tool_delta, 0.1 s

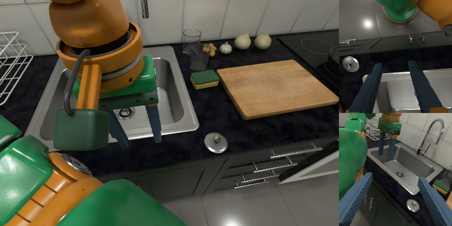R 164 141 9, -72 30 63, 61 -16 78, 80. L -49 237 137, 6 100 1, -99 6 -14, 45. Camera 1340, 0 78 62, 100 0 0

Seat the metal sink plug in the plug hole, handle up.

R500500500500500500500 L492485514504500480500
